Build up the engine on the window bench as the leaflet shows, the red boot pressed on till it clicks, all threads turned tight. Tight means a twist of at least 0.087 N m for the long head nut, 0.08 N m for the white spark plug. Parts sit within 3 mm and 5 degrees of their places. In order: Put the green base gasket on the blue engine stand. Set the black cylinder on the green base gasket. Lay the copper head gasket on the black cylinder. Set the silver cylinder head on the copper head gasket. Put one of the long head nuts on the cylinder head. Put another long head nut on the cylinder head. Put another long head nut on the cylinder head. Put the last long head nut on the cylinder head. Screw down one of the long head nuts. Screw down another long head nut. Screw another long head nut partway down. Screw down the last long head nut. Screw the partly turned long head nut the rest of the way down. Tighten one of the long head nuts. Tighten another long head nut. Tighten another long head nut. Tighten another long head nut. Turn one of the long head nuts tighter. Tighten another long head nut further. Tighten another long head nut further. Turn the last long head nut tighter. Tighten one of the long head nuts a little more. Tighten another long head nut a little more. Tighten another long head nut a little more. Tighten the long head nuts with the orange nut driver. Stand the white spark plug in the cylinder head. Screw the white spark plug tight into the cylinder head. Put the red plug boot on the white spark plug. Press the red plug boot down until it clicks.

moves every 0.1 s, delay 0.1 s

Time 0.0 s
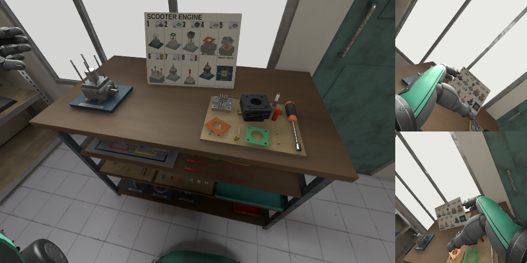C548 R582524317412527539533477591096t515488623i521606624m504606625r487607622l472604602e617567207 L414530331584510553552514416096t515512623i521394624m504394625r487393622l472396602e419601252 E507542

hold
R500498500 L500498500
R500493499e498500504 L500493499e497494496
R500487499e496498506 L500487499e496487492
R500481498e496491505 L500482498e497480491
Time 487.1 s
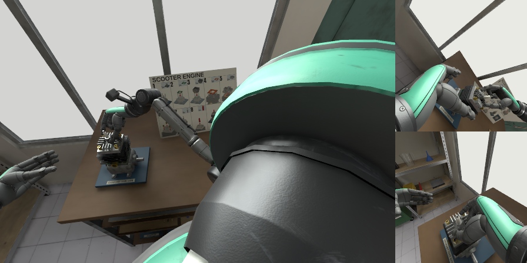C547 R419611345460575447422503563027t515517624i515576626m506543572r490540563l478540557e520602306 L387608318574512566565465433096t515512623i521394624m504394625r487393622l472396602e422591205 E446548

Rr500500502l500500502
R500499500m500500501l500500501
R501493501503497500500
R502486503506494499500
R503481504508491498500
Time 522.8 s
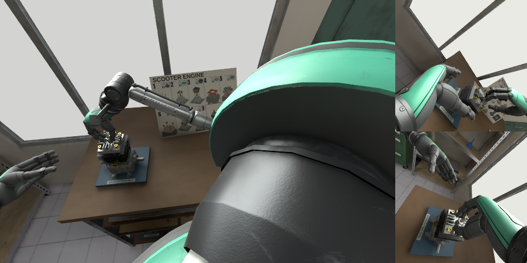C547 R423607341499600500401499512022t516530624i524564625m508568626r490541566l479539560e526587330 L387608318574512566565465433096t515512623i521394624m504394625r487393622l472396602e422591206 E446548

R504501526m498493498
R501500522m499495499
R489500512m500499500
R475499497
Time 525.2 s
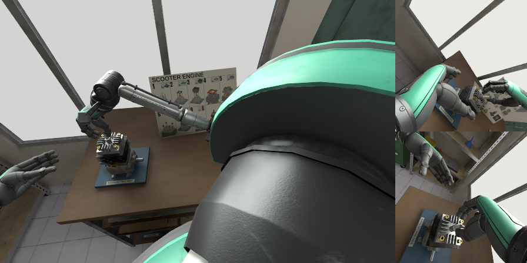C547 R416607342500600500401500512024t512525625i524564625m506564625r490541566l479539560e518586329 L386608318574512566565465433096t515512623i521394624m504394625r487393622l472396602e421591204 E446548

R509500505t503503500
R505500506t500501500
R502499505
Rt498499500
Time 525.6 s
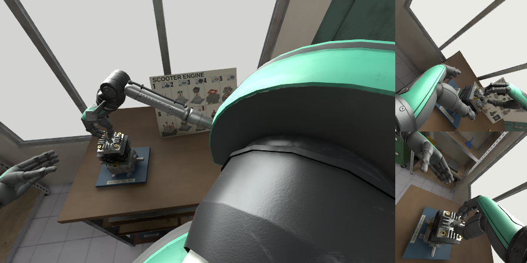C547 R420607344500600500401500513020t516530624i524564625m506564625r490541566l479539560e522586330 L387608318574512566565465433096t515512623i521394624m504394625r487393622l472396602e422591205 E446548

hold
hold
hold
R500500500
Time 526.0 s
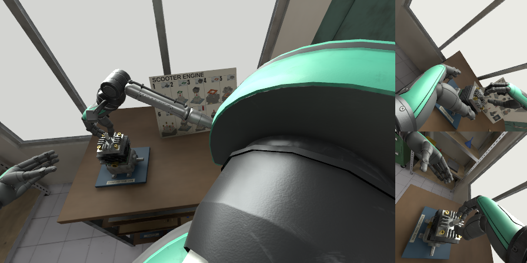C547 R420607344500600500401500513021t515529624i524564625m506564625r490541566l479539560e522586330 L387608318574512566565465433096t515512623i521394624m504394625r487393622l472396602e422591205 E446548

R503500494
R508500483
R510500485
R508500500
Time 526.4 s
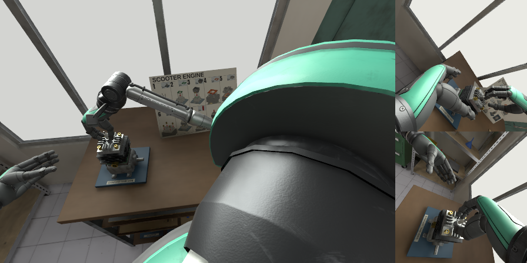C547 R422607340500600500401500512021t515529624i524564625m506566626r490541566l479539560e524587329 L387608318574512566565465433096t515512623i521394624m504394625r487393622l472396602e422591205 E446548

R505500513
R504501520
R505501524m499493498
R504500522m499492498
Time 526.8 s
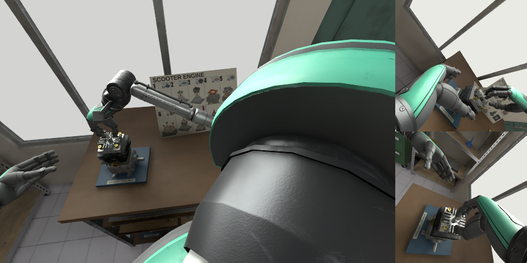C547 R423607345500600500401500512023t515529624i524565625m506568626r490541566l479539560e526586331 L387608318574512566565465433096t515512623i521394624m504394625r487393622l472396602e422591205 E446548

R495500518m500497499
R480500503i499494499m500501500
R476499491i500499500
R484499485
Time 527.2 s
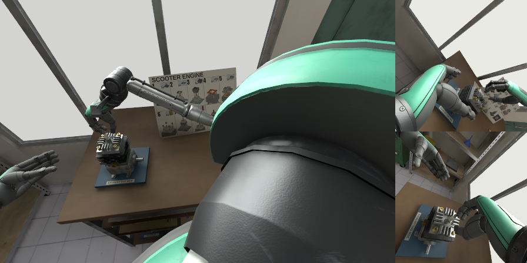C547 R418607348500600500401500512020t515529624i524564625m506563625r490541566l479539560e521585331 L386608318574512566565465433096t515512623i521394624m504394625r487393622l472396602e421591205 E446548

R494500484
R499500482
R506500481t507504500
R517499482t509507499
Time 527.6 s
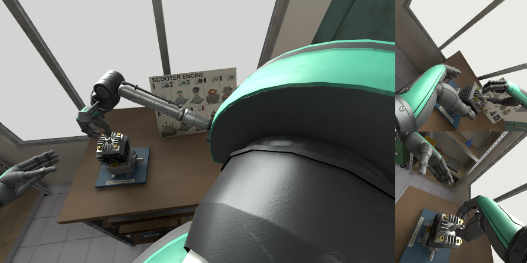C547 R416607342500600500401500512025t511524625i524564625m506565625r490541566l479539560e518586329 L386608318574512566565465433096t515512623i521394624m504394625r487393622l472396602e421591205 E446548

R521499492t503503499
R515500505
R507500516t499499500
R504500521t499499501
